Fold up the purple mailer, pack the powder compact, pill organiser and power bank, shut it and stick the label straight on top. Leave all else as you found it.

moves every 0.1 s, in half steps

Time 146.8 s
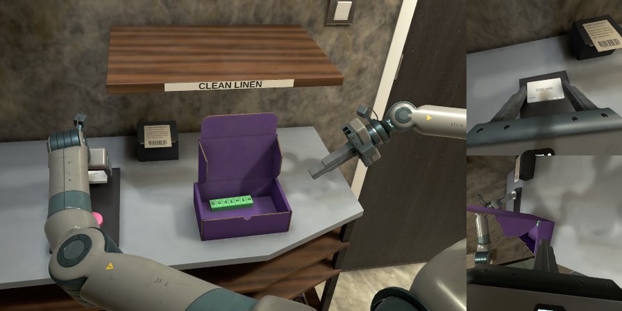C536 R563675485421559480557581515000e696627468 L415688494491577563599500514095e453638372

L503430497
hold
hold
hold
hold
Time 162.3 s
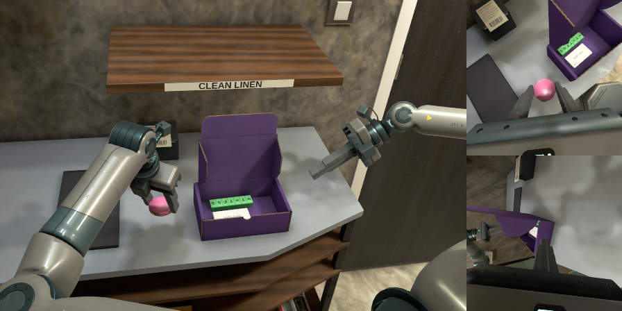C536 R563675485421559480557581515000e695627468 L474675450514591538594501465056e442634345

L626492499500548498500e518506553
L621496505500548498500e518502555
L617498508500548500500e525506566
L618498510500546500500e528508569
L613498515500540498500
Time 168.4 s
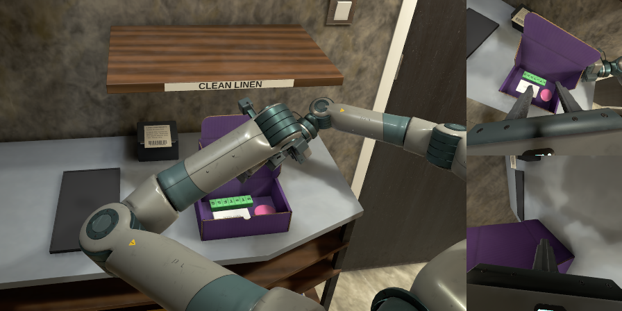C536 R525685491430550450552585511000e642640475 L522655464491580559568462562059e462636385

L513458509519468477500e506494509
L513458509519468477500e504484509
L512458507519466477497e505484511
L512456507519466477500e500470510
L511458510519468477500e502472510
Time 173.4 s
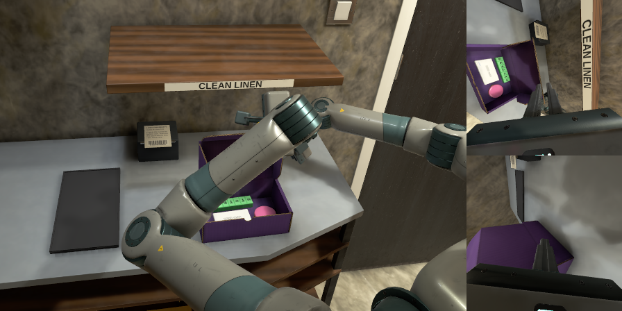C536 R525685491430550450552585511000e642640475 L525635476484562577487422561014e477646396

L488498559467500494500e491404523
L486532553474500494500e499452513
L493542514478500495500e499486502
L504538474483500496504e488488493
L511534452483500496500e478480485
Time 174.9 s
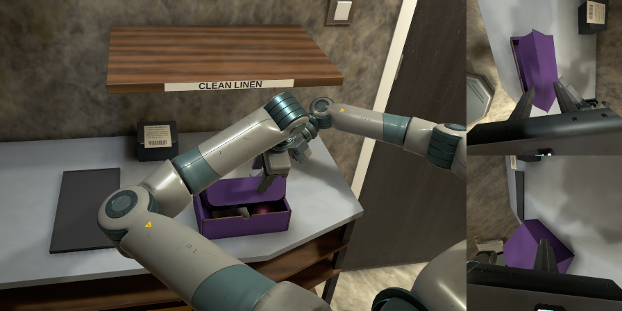C536 R525685491429550450552585511000e642640475 L527665464492591541481458589050e468634392

L505560486
L506548482
L506534482
hold
hold
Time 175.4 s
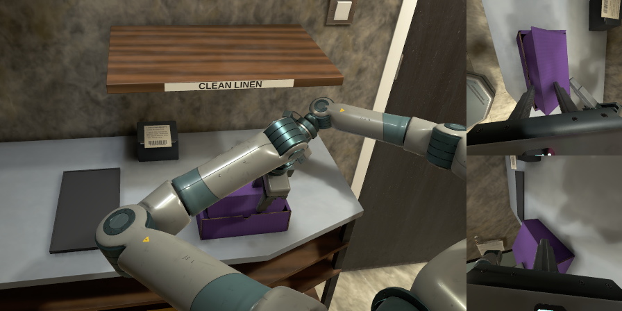C536 R525685491429550450552585511000e642640475 L528676461492591541481458589051e467641389

hold
hold
L503510487500500500525
L504520476
L506532474
L505536480
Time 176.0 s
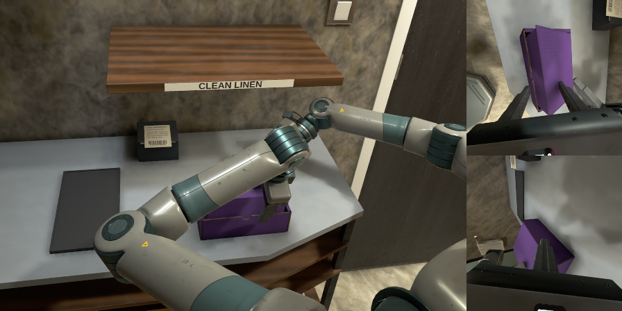C536 R525685491430550450552585511000e642640475 L528678459491591541481458589076e466643387

L503540487e497522486
L502538493
L501534496
L501530496
L501520498
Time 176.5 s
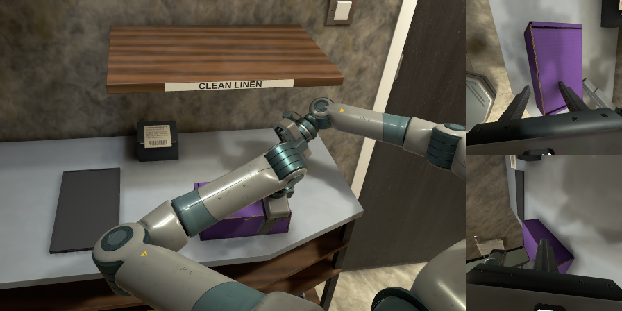C536 R525685491430550450552585511000e642640475 L529687457491590542481457588076e466648384

hold
hold
hold
R502496518 L501490496
R513490534 L500466498
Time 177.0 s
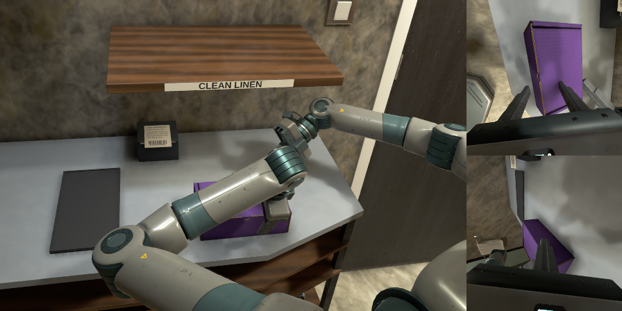C536 R525685492430550450552585511000e641640475 L529687457491590543482456588076e466648384

R548486544 L496430501
R588482538 L487406507502500500494e494444516
R616478527504504501500 L461422526511502503500e478452493
R621476513508510500500 L430454551518502506491e465478468
R598478490514518497500 L409484564522502505500e461498452
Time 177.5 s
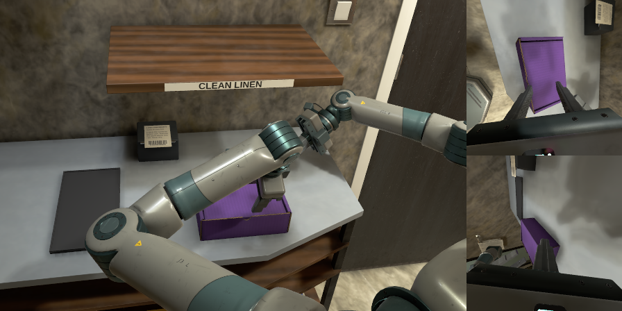C536 R543682500428551453552584512000e656638476 L523673461491588546483453586062e463640384

R571478470517524496500 L404496568524500504494e462508448
R552478452521528495500 L402498568526500504500
R547476443523532494500 L398500569528500505493
R539474441525532492500e602430479 L393500574528502505500
R525472442528530489500e563408488 L391500577529502507494
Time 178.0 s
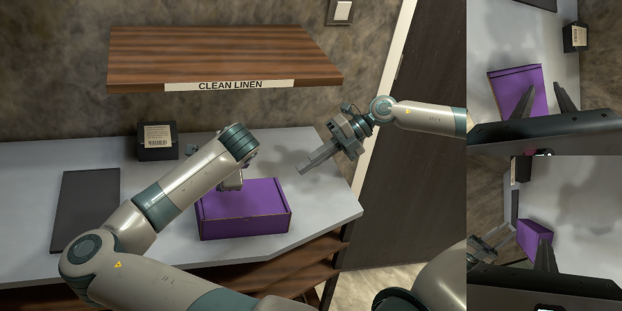C536 R557677491423561479559580512000e686628472 L501672477488578562485437576049e455642373

R503472446529524483500e516400500 L389500577531502507500e482518459
R484474452527522477500 L388502578530500505493e487520464
R468474463526518471500 L388500578530500505500e493520473
R457476469525518467500 L389502577530502505494e498522482
R452478475527516466500 L393502576531502507500e501522489
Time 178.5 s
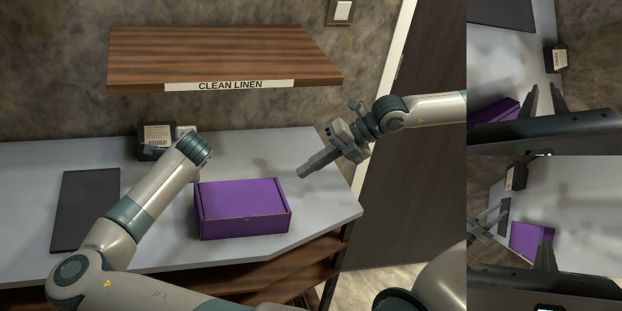C536 R553672481434575505575564517000e681606474 L476673495486563577488422562030e453646366

R450476475527516466500 L393500574529502507500e506520499
R452476475527516466500 L417500556524500504500e507514504
R452474475527518466500 L452498531e507512504
R464478478522514474500
R480486486513508484500 L500496500502500501500
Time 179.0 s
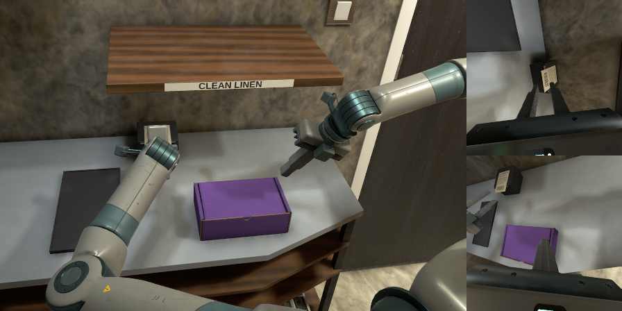C536 R542667476456585528590540517000e653591476 L460673506485551585491414550030e453648365

hold
hold
hold
hold
hold
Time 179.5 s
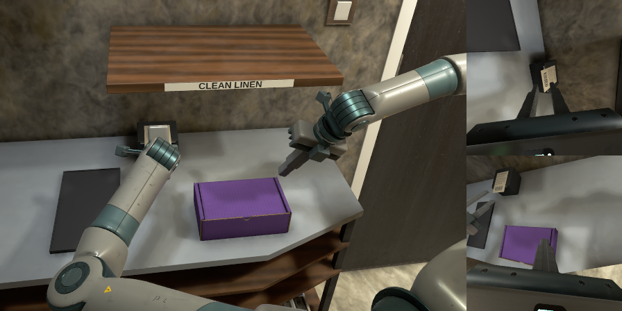C536 R542667476459586530591537517000e650589475 L461673506485550585491414549030e453648365

L502498500
hold
L504498501
hold
hold
hold
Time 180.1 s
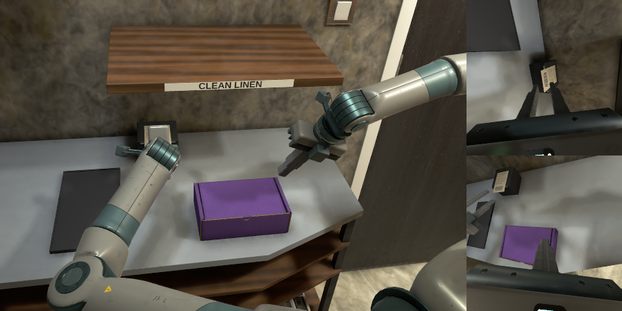C536 R542667476459586530591537517000e650589475 L461673506485550585491414549030e453649366

L497516530
L492532560
L492538574
L492530566
L496510540
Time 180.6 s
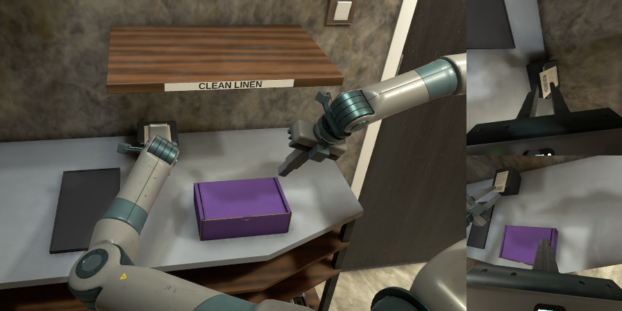C536 R542667476459586530591537517000e650589475 L459679518485550585491414550030e460650375

L498492517e512490524
L499486502e503488512
hold
hold
L502498500500500500470
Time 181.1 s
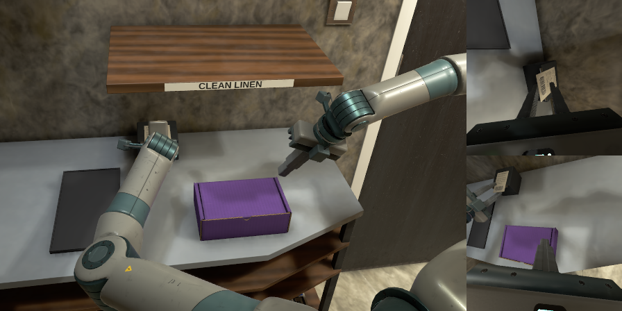C536 R542667476459586530591537517000e650589475 L458679520485550585491414549030e461648377

L504496499
hold
hold
hold
hold
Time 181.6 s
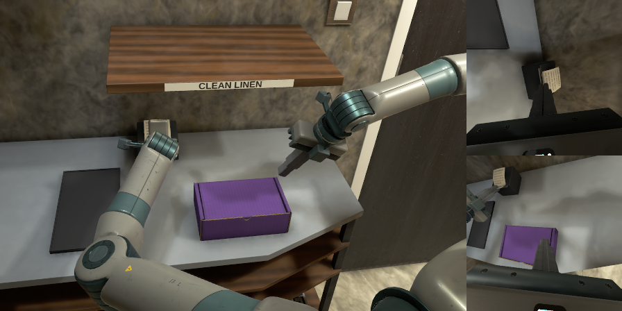C536 R542667476459586530591537517000e650589475 L458678520485549586491413549000e461649377

L504484493
L505466486
L506446476
L507442461
L511446437e466482457
